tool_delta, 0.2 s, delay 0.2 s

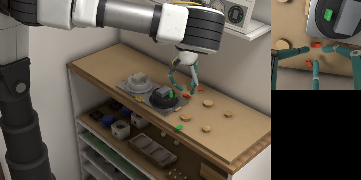R 183 778 1196, 15 97 21, -42 -13 90, 36, tips 0 -24 199, 21 12 199, -21 12 199. Base. Camera 1688, -1 55 84, 100 2 0

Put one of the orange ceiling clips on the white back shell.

R502499508500500499501t500500500i500500500m500500500 B500500500
